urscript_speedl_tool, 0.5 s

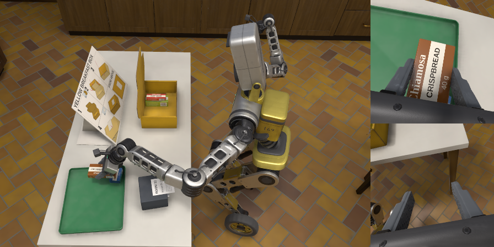R 300 1112 1508, -74 67 -4, -6 0 100, 60. L -338 1193 733, -62 78 0, 1 0 100, 56. Base. Camera 1287, 1 77 64, 100 -2 0

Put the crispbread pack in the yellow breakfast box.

speedl(in_tool([0.000, 0.000, 0.000, 0.00, 0.00, 0.00]), a=5) # right
rq_move(116) # right
speedl(in_tool([-0.102, 0.134, -0.156, 0.00, 0.00, 0.00]), a=5) # left
rq_move(156) # left
set_base([0.000, 0.000, 0.000])
